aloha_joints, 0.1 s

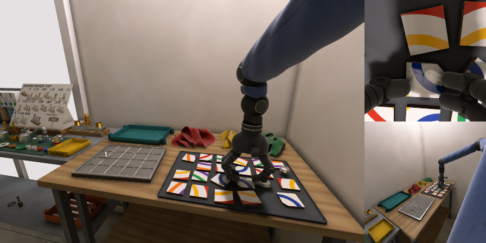R joints 110 54 -128 98 -67 9 21, 760 -466 23, 0 1 -100, -35 94 1, 38, tips 0 -31 159, 15 30 160, -15 30 160. Torso joints 634. Base. Camera 225 -571 390, 79 54 -29, 56 -83 -1
[1.922, 0.939, -2.227, 1.711, -1.172, 0.149, 0.375, 0.25, 0.000, -0.031, 0.159, 0.015, 0.030, 0.160, -0.015, 0.030, 0.160, 0.634, 0.000, 0.000, 0.000]

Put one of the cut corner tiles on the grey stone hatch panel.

[1.919, 0.938, -2.226, 1.709, -1.170, 0.148, 0.374, 0.25, 0.000, -0.031, 0.159, 0.015, 0.029, 0.160, -0.015, 0.029, 0.160, 0.634, 0.000, 0.000, 0.000]
